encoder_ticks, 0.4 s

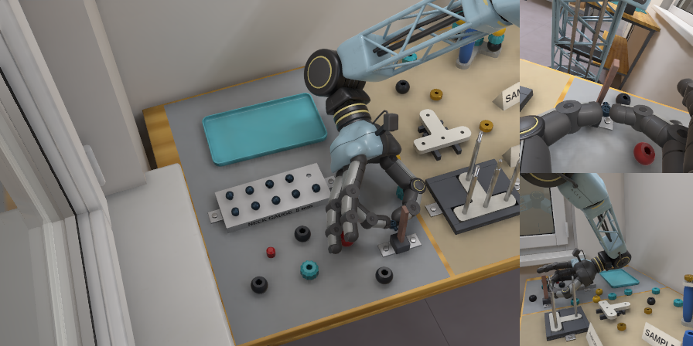R joints 11 72 45 88 -13 101 -68, 499 206 829, -94 -9 -34, -18 95 27, 7, tips 0 -17 158, 30 94 176, 0 14 161, -30 95 176. Torso joints 447. Base. Camera -47 462 1715, 62 -6 -78, -19 -98 -8
2168,2867,2560,3044,1906,3198,1272,7,0,-17,158,30,94,176,0,14,161,-30,95,176,447,0,0,2048

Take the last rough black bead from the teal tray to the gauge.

2175,2833,2573,3057,1925,3214,1280,0,0,-7,153,30,94,176,0,-2,151,-30,95,176,447,0,0,2048
